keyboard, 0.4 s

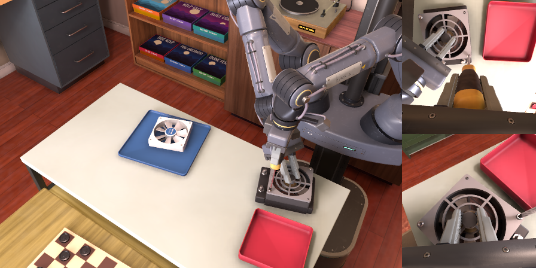R 270 880 682, 32 77 -55, -87 0 -50, 24. L 200 738 644, 0 100 0, -43 0 -90, 31. Base. Camera 963, 0 72 70, 100 0 0

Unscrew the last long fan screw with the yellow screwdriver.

R> x14 L> a1 r3 q3 x14
